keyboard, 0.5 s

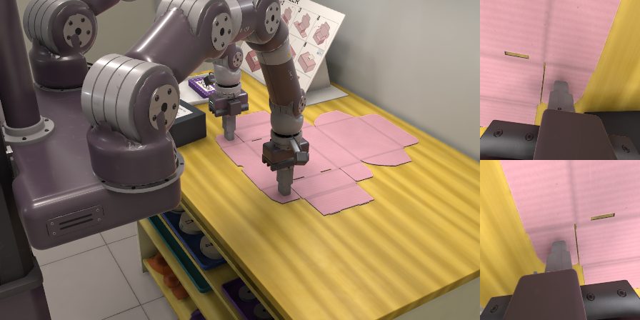R 99 721 1092, 1 100 1, 89 -1 45, 0. L -33 722 1358, 1 100 0, -90 1 -44, 0. Base. Camera 737, 0 51 86, 100 1 0

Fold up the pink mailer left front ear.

R> d6 f1 s77 q1 L> s79 q1
